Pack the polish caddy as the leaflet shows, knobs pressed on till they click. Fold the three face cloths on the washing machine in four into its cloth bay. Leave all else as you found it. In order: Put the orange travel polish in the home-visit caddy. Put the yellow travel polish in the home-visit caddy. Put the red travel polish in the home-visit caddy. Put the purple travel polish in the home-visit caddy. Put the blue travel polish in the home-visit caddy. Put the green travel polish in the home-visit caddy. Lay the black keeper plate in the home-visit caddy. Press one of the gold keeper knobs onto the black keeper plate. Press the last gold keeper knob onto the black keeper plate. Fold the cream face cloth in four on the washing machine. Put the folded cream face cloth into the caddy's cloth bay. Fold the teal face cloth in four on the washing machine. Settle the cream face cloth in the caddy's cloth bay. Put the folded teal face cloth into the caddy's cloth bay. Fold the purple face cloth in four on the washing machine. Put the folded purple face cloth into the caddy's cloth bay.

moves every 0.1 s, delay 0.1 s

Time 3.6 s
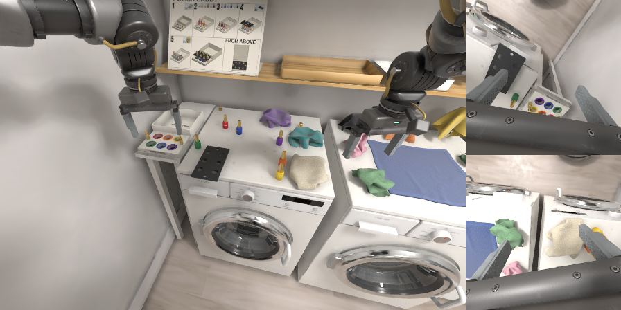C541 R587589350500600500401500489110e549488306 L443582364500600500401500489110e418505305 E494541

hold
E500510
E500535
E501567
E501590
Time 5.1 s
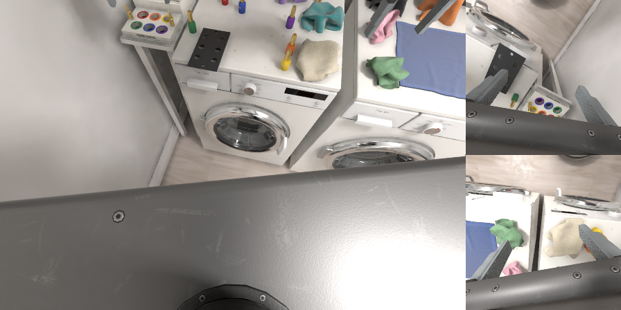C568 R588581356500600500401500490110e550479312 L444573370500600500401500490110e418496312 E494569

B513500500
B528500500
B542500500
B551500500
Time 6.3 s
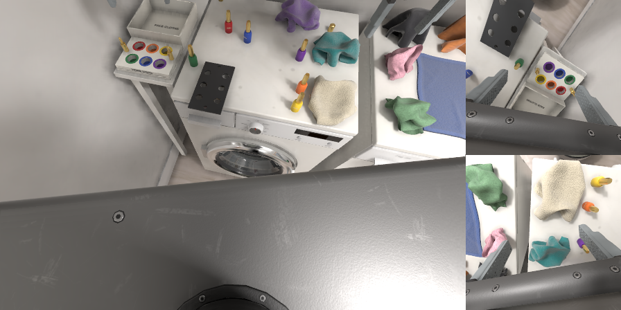C569 R588581355500600499401500490110e550479310 L444574370500600499401500490110e419496311 E494569

R502499498 L502498498 B520499458
R503503504 B527499444
L504505508 B532498437
R502502502 B533498436
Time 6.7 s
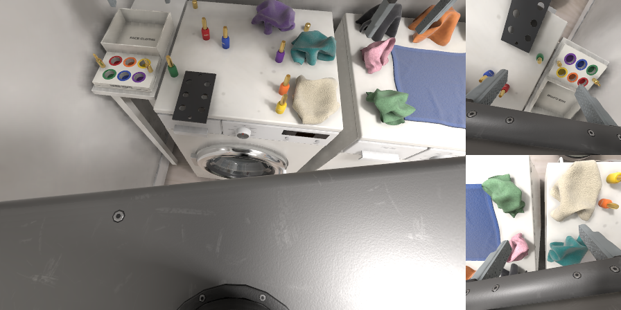C568 R589580356500600500401500490110e549479311 L444573370500600500401500490110e417496309 E494569

B530498440
B524499451
B517499466
R497499499 L497499498 B509500483
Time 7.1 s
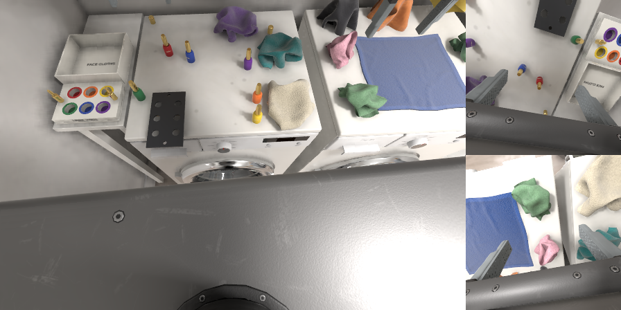C568 R588581355500600500401500490110e549479311 L445573370500600500401500490110e417496310 E494569

hold
R497498499 L496499498
hold
L500499499
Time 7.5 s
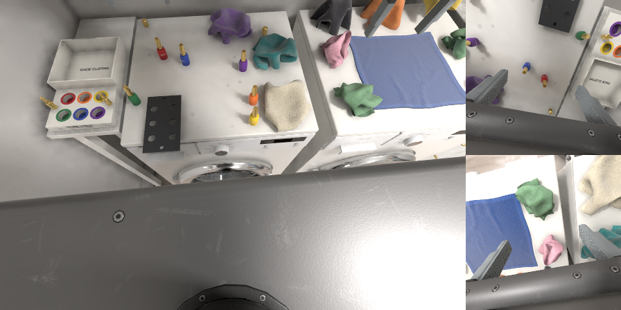C568 R588580356500600500401500490110e550479312 L444573370500600500401500490110e419496312 E494569

hold
hold
hold
hold
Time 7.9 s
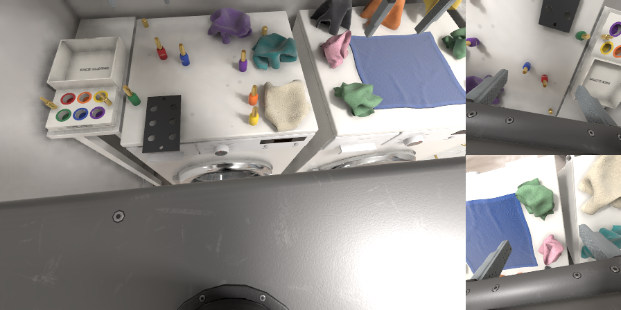C569 R588581356500600500401500490110e550479311 L444573370500600500401500490110e418496312 E494569

hold
hold
hold
E505486
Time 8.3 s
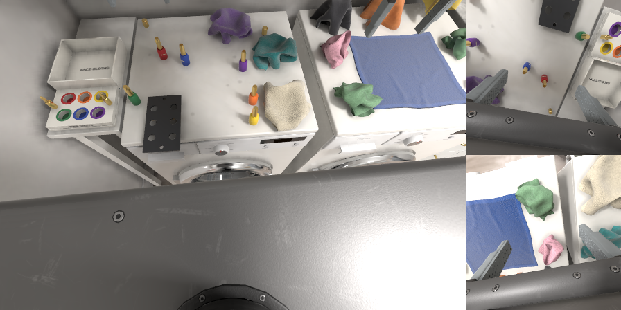C568 R588580356500600500401500490110e550479312 L444573370500600500401500490110e418496312 E494569

E514459
E525425
E533400
E536391
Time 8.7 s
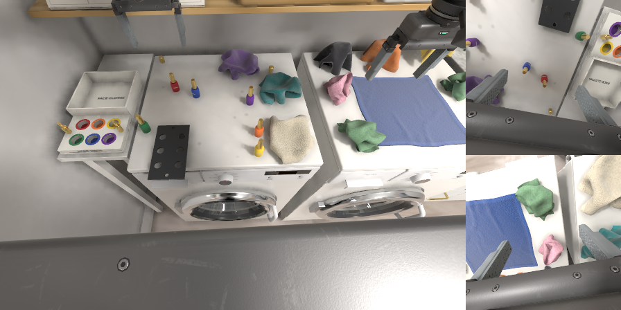C558 R596583347500600500400500496110e555482305 L453576370500600500400500496110e423499314 E498558

E532404
E522434
hold
hold
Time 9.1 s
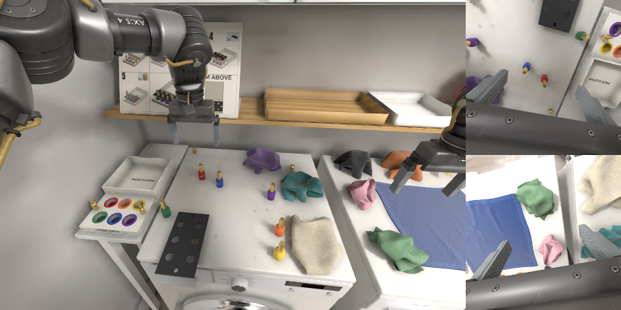C536 R609591330500600500400500508110e563490294 L470584371500600500400500508110e434507319 E505536

hold
hold
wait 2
L501500496500508500500
L503501492499516501500
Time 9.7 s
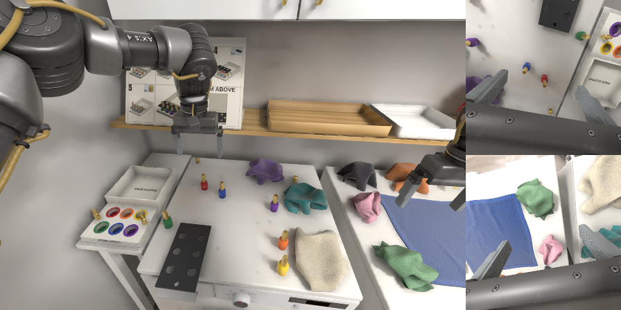C534 R610592329500600500400500509110e564490293 L472584371500600500400500509110e435507319 E506534

L504501490499520501500
L504502490499521501500
L504502490500521501500
L503502490500520501500
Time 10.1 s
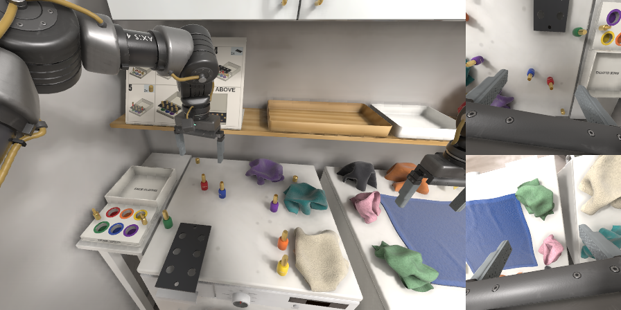C534 R610592329500600500400500509110e564490293 L473585368499600499406499533110e435506318 E506534

L503501490499520501500
L504501490499520501500
L504501490499521501500e504492494
L504501490499520501500e504492494
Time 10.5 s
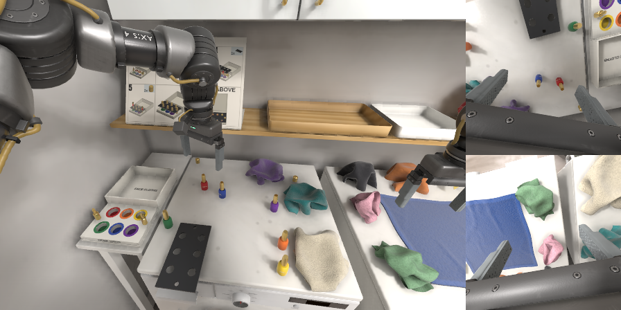C534 R610591329500600500400500509110e564490293 L474586364497600499419498558110e435504317 E506534

L504501491499520501500e501497498
L504502491500520501500e499501501
L503502491499521501500
L503502490499520501500
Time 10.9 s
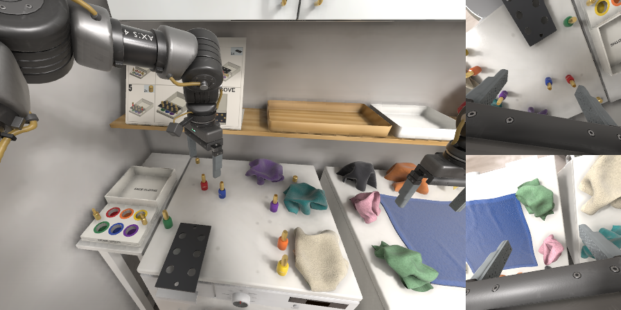C534 R610592329500600500400500509110e564490293 L476586360495600499438498578110e436502315 E506534

L504501490499520501500
L504501490500520501500
L504501490500521501500
L504501491499521501500
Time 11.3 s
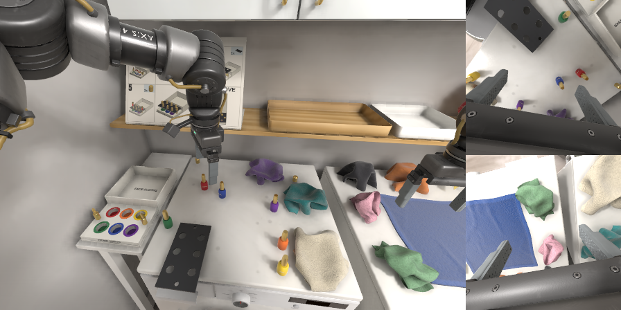C534 R610591329500600500400500509110e564490293 L477587356494600500462498593110e436500314 E506534

L504502491499520501500
L504502491499520501500
L504502490499520501500e505492493
L504501490500520501500e505492493
